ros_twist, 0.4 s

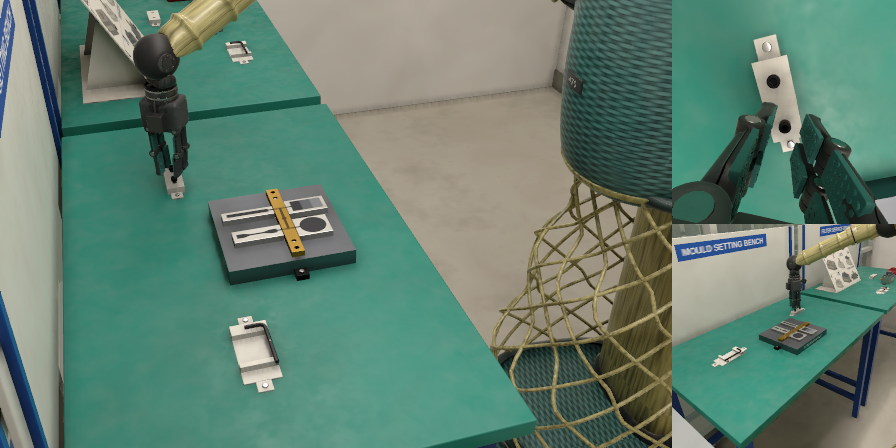R 958 -197 62, 0 0 -100, -92 40 0, 26. Camera 872 1239 852, -15 -82 -56, -98 18 0

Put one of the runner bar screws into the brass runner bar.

twist: {linear: {x: 0.000, y: 0.002, z: -0.048}, angular: {x: 0.00, y: 0.00, z: 0.00}}
gripper: {position: 0.026}
